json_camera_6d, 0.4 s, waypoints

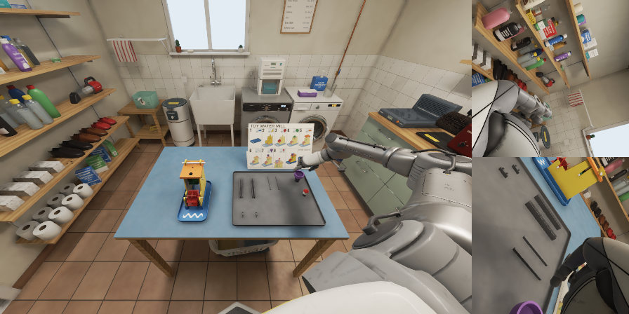R 380 77 892, 0 49 87, -100 0 0, 47, tips 12 7 134, 16 95 136, 7 47 80, -11 44 71. L -514 -30 203, 34 -73 60, 89 5 -45, 104, tips 9 10 133, 25 -112 135, 6 -113 135, -11 -113 131. Base. Head -26 41. Camera 1579, 0 -76 -65
{"right": {"position": [0.380, 0.077, 0.892], "rotation": [-0.002, 0.872, -0.490, -1.000, -0.003, -0.002], "gripper": 0.047, "thumb": [0.012, 0.007, 0.134], "index": [0.016, 0.095, 0.136], "middle": [0.007, 0.047, 0.080], "ring": [-0.011, 0.044, 0.071]}, "left": {"position": [-0.514, -0.030, 0.203], "rotation": [-0.300, -0.685, -0.664, 0.891, 0.046, -0.451], "gripper": 0.104, "thumb": [0.009, 0.010, 0.133], "index": [0.025, -0.112, 0.135], "middle": [0.006, -0.113, 0.135], "ring": [-0.011, -0.113, 0.131]}, "base": [0.000, 0.000, 0.000], "head": [-0.448, 0.710]}

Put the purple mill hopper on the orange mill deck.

{"right": {"position": [0.380, 0.104, 0.938], "rotation": [0.001, 0.874, -0.486, -1.000, 0.002, 0.000], "gripper": 0.047, "thumb": [0.011, 0.007, 0.134], "index": [0.016, 0.095, 0.136], "middle": [0.007, 0.047, 0.080], "ring": [-0.011, 0.044, 0.071]}, "left": {"position": [-0.514, -0.030, 0.204], "rotation": [-0.301, -0.684, -0.664, 0.891, 0.046, -0.451], "gripper": 0.104, "thumb": [0.009, 0.010, 0.133], "index": [0.025, -0.112, 0.135], "middle": [0.006, -0.113, 0.135], "ring": [-0.011, -0.113, 0.131]}, "base": [0.000, 0.000, 0.000], "head": [-0.445, 0.711]}
